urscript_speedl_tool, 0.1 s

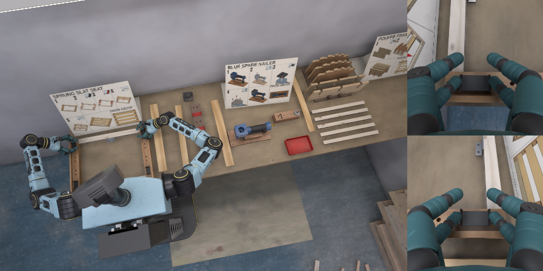R -365 1331 466, -79 60 -17, -21 0 98, 29, tips 19 -23 131, 19 22 131, -19 27 132, -19 -27 132. L -748 1333 387, 62 77 14, 21 1 -98, 28, tips 19 22 131, 19 -22 131, -19 -27 132, -19 27 132. Base. Camera 1400, 1 95 32, 100 -1 0

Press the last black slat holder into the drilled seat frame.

speedl(in_tool([-0.020, 0.001, 0.024, 0.00, 0.00, 0.00]), a=5) # right
rq_move(188) # right
set_thumb([0.000, 0.000, 0.000]) # right
set_index([0.000, 0.000, 0.000]) # right
set_middle([0.000, 0.000, 0.000]) # right
set_ring([0.000, 0.000, 0.000]) # right
speedl(in_tool([-0.007, -0.007, 0.019, 0.00, 0.00, 0.00]), a=5) # left
rq_move(190) # left
set_thumb([0.000, 0.000, 0.000]) # left
set_index([0.000, 0.000, 0.000]) # left
set_middle([0.000, 0.000, 0.000]) # left
set_ring([0.000, 0.000, 0.000]) # left
set_base([0.000, 0.000, 0.00])
